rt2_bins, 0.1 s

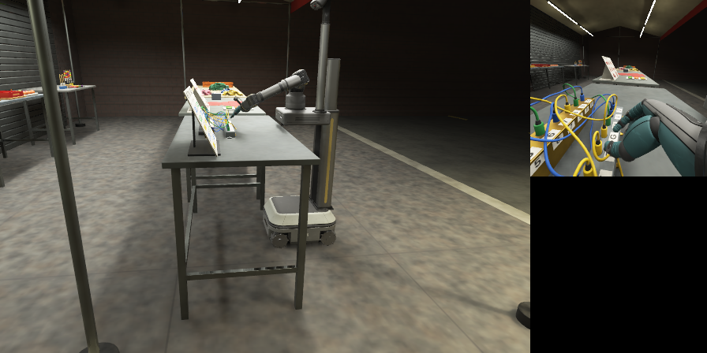R 492 156 912, 66 -27 -70, -23 -96 16, 9, tips 12 24 104, 13 55 105, 6 36 62. Base. Camera 610 2263 1203, -15 -94 -31, -99 15 2

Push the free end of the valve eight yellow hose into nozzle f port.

0 128 128 128 128 128 128 228 128 128 128 128 128 128 128 128 128 128 128 128
